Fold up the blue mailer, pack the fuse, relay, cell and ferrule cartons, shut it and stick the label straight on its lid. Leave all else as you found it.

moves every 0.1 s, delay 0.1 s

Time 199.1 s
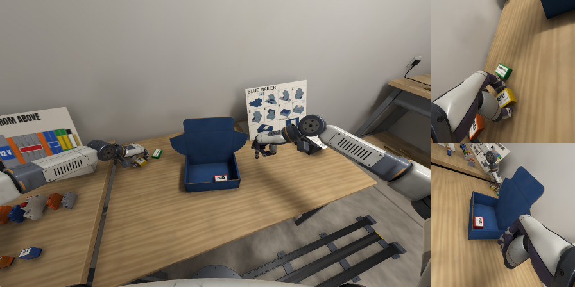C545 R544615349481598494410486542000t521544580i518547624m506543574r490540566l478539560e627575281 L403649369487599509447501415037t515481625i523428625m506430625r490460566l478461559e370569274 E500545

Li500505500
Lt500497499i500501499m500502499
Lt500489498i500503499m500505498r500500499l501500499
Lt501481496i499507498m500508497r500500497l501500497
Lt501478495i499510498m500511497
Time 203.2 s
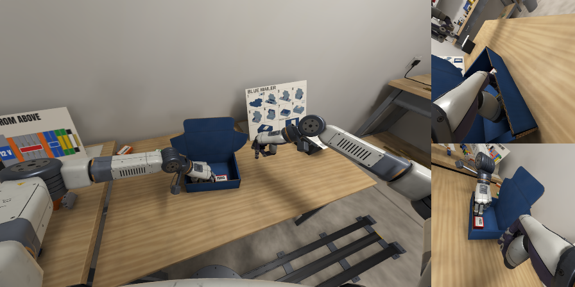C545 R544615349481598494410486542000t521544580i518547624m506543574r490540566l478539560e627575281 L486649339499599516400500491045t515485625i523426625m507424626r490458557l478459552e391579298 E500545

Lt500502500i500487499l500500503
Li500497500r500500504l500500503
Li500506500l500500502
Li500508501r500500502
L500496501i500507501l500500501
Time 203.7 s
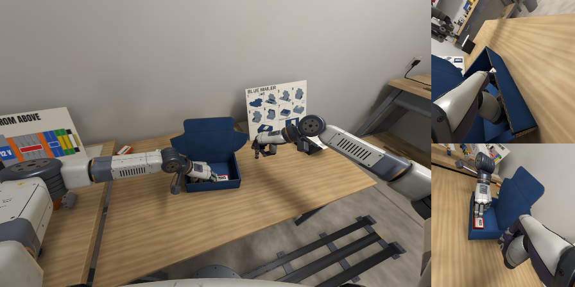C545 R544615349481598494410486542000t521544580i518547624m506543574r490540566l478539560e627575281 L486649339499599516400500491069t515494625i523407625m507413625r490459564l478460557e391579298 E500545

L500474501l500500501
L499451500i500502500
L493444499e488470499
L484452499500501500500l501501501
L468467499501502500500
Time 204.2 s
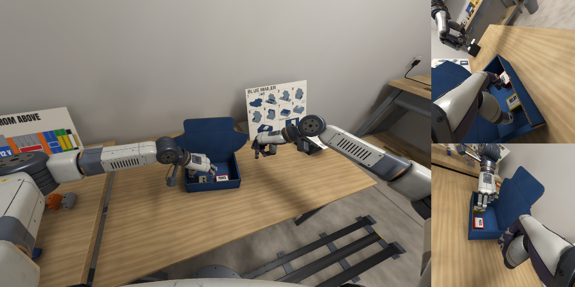C545 R544615349481598494410486542000t521544580i518547624m506543574r490540566l478539560e627575280 L486636339499599516400500491066t515494625i523414626m507413625r490459566l478460559e388571298 E500545

L454483498501504500500
L443494498502505500500
L438499499502505500500
L438501501502504500500
L441501507502504500500
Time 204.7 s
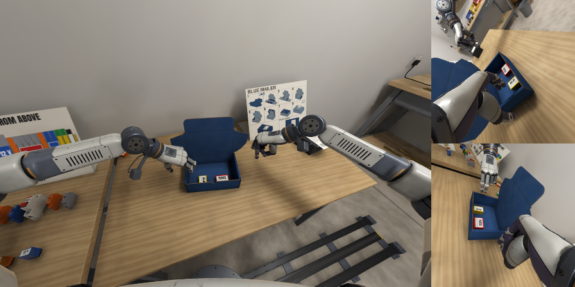C545 R544615349481598494410486542000t521544580i518547624m506543574r490540566l478539560e627575281 L462623338500598519400501497066t515494625i523414626m507413625r490460566l479461559e373565282 E500545

L448502520502505500500e490497482
L457504533502505500500e501499502
L465506546502505501500e509502517
L469506554503505501500
L471506557503505501500
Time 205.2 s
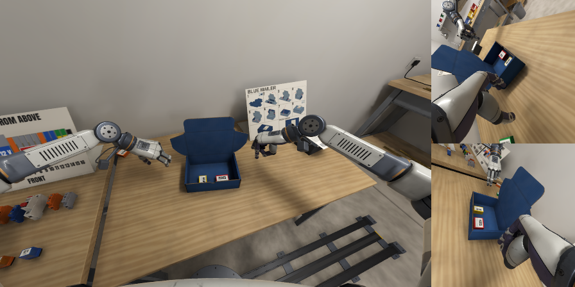C545 R544615349482598494410486542000t521544580i518547624m506543574r490540566l478539560e627575281 L436625351502597523400501505066t515494625i523414626m507413625r490460566l479461559e370564276 E500545

L471507555502504500500
L472509554503504500500
L474512549503504501500
L483520532
L492524516501501501500e518507515
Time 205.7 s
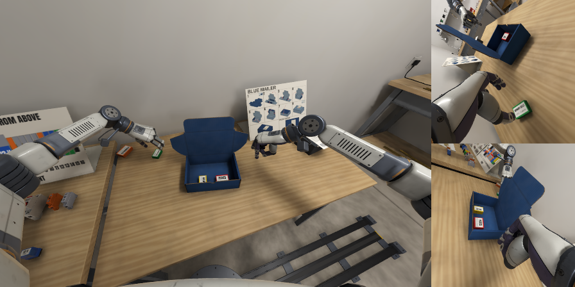C545 R544615349482598494410486542000t521544580i518547624m506543574r490540566l478539560e627575281 L422629379505596527401501514066t515494625i523414626m507413625r490460566l479461559e384570294 E500545

L497519505e509505507
hold
hold
hold
L499514499t500497500i500504500m500505500
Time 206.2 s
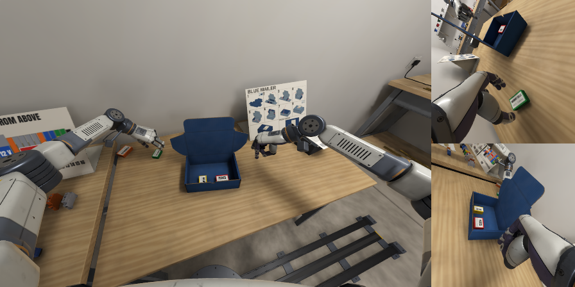C545 R544615349482598494410486542000t521544580i518547624m506543574r490540566l478539560e627575281 L420636383504596527401500515066t515494625i523414626m507413625r490460566l479461559e389572298 E500545

L498529499
L499535499t500497500i500504500m500505500
L500529500t500497500i500505500m500505500
L500518500t500497500m500505500
Lt500497500i500505500m500505500
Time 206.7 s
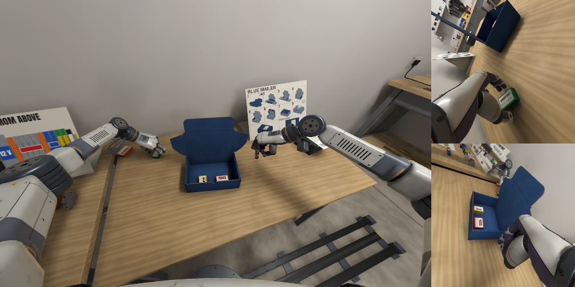C545 R544615349482598494410486542000t521544580i518547624m506543574r490540566l478539560e627575280 L419648382504596527401500515057t515490625i523419626m507419625r490460566l479461559e393578299 E500545

Lt500497500i500505500m500505500
Lt500496500m500505500
Lt499496500i500505500m500505500
Lt499496500i500506500m500505500
Lt500495500m500505500
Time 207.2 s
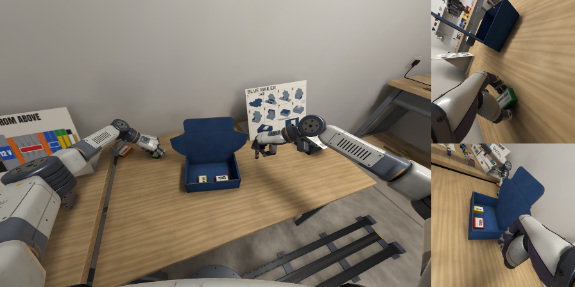C545 R544615349481598494410486542000t521544580i518547624m506543574r490540566l478539560e627575281 L419649383505596527401501515046t515485625i523422626m506427625r490460566l479461559e393579300 E500545

Lt500495500i500506500m500505500
Lt500495500i501506500m500505500
Lt500498500i500507500m500505500
Lt500500499i500507499m500500499
Li500508499
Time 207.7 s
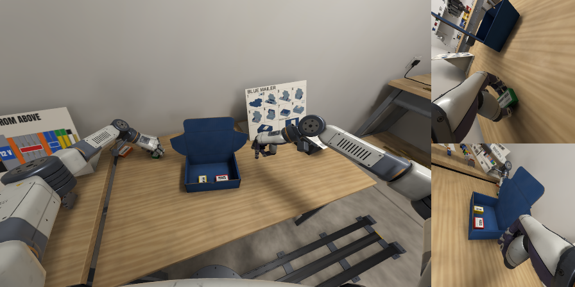C545 R544615349481598494410486542000t521544580i518547624m506543574r490540566l478539560e627576281 L419649383505596528401501514036t515481625i524427626m507433626r490460566l479461559e393579300 E500545

Li500507499
L499488500t500499500
L499464500i500503500e485480495
L501445498t501491499i500502499m500503499r500500499e479471492
L505444492t501484498i499504499m500505499r500500497l500500497
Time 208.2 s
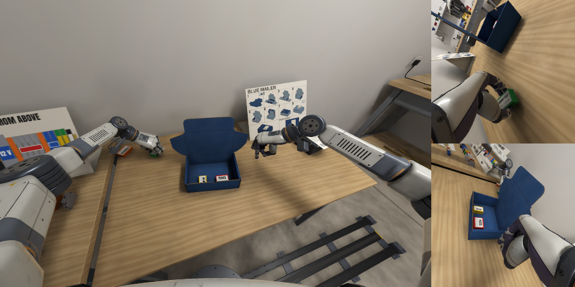C545 R544615349481598494410486542000t521544580i518547624m506543574r490540566l478539560e627576280 L419646382504596527401500514035t515482624i524434625m507432625r490460566l479461559e390576298 E500545

L512457482500499500500t501490498i499503499m500503499l501500497
L521473470500497500500t501490498i499505499m499504499r500500497
L529487458499496500500t501488498i499507498m499506498r500500497l501499497
L534495451499496500500t501486498i499508498m500507498e474491467
L537499448500497499500t501484497i499509498r500500497l500500498e479492471
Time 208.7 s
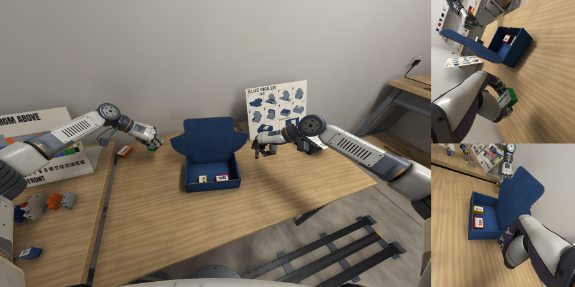C545 R544615349481598494410486542000t521544580i518547624m506543574r490540566l478539560e627575280 L427623371502596528401499511032t515479624i523432625m506432625r490460562l479461556e378566288 E500545

L539500448500497499500t501486497i500508498m500506498r500500497l500500498e483494474
L541500456500496499500l500500498e490496484
L545501468500496499500t500487497i499507498r500499498l500499498e499497499
L552500484499496499500
L558500499499497500500r499499498l500499499
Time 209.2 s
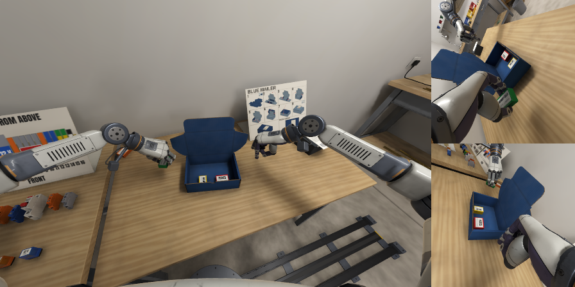C545 R544615349481598494410486542000t521544580i518547624m506543574r490540566l478539560e627576281 L448624348501596528400500504032t515479624i524433625m506433625r491460558l479460552e371563278 E500545

L562500509499497500500r499499499l500499499
L562500513500496500500t501487497
L562500513500495499500t502485497r500498499
L562500512500496499500t502483496i499508498m500507497e544503540
L559501512500496500500t502481496i499509498m499508497e543501535
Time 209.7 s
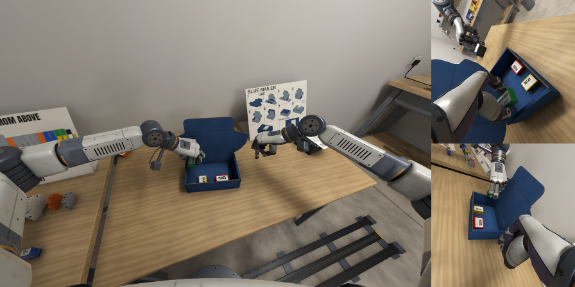C545 R544615349482598494410486542000t521544580i518547624m506543574r490540566l478539560e627575281 L479624351499596527400500497032t515479624i523433625m506433625r490458556l478459551e386566297 E500545

L553503511501496500500e544504530
L542510509501497500500e535509520
L530520506i499510497m500508497e527511513
L518529504500499500500
L508537502
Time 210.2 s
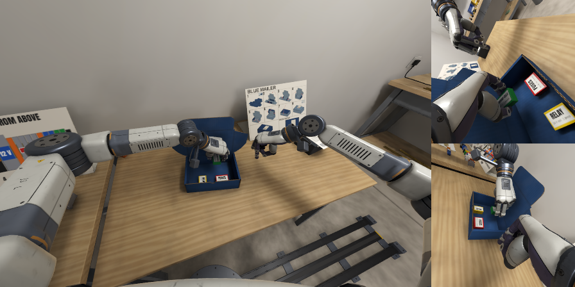C545 R544615349482598494410486542000t521544580i518547624m506543574r490540566l478539560e627575281 L503628356497596527400500491031t515479624i523433625m506433625r490457556l478459551e406569311 E500545

L502539500t501487497i499506498m500505498
L500535500
L500526500
L500519500t501487498
L500512500
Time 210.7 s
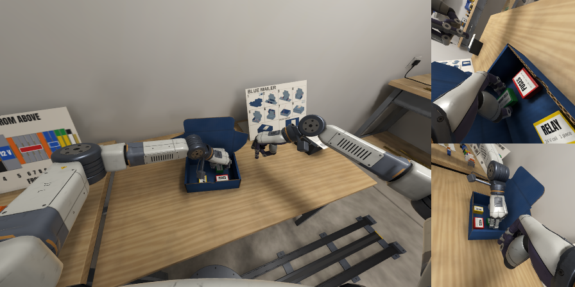C545 R544615349482598494410486542000t521544580i518547624m506543574r490540566l478539560e627575281 L506645357497596527400500491032t515479624i523433625m506433624r490457556l478459551e411578311 E500545

L499506500
L499502500
Lt501484497i500507499m500506499
L500502500500500500500t501482496i500508498m500507498
Lt501480496i499509498m500508498
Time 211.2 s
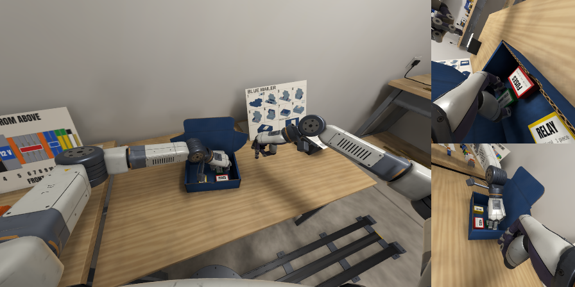C545 R544615349481598494410486542000t521544580i518547624m506543574r490540566l478539560e627575281 L506648357498596528400500491032t515479624i523433625m506433624r490457556l478459551e411580311 E500545

Lt501485497i499507498m500506498
L499502500t500495499i500502499m500502499
Lt500501500i500499500m500499500
Lt500503500i500496500m500496500
Lt500505500i500494501m500495501
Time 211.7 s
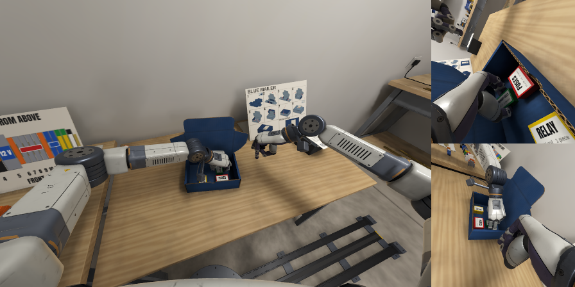C545 R544615349481598494410486542000t521544580i518547624m506543574r490540566l478539560e627575281 L506648357498596528400500491033t515481624i523433625m507433624r490457556l478459551e411580310 E500545

Lt500516500i500478501m500481501r500502503l500500503
L500501500t500525500i500463499m500472501r500503504l500501503
Lt500519500i500462497m500476500r500501505l501502506
Li500470493r500501503
Li501496499l500500503
